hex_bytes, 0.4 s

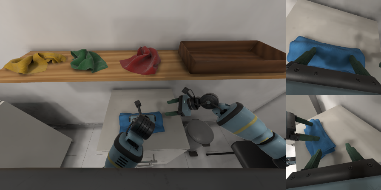R 151 481 319, -74 63 23, 30 1 95, 77. L -3 506 276, -1 78 62, 100 -1 3, 107. Base. Head 0 49. Camera 1323, 0 75 66, 100 0 0

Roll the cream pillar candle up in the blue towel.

8008008008008008004D895780F908800800800068800800800800800
